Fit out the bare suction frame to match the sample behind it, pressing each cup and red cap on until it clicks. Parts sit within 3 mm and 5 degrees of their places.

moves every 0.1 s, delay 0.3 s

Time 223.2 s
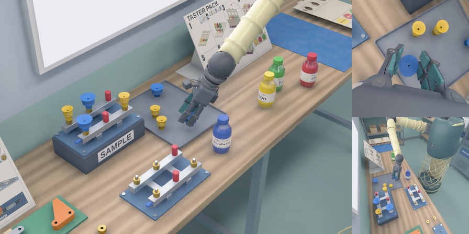C538 R509783612454589501503500600042e615670677

R499498496
hold
hold
R496497492500498500500
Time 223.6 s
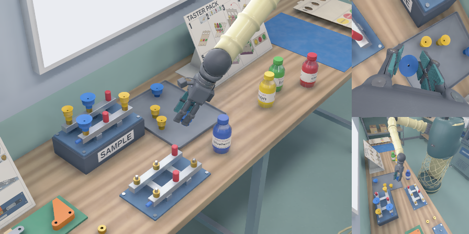C538 R506776604454589501502500600042e612667672

R492493482500497500500
R487489471500497500500
R483486462500496500500
R482485457500494500500
R481485456500494500500
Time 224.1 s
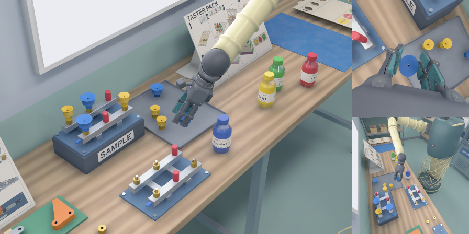C538 R504775600454589499499500600042e610667670

R481486456500494501500
R480486455500494501500
R480487454500494500500
R480488455500495500500
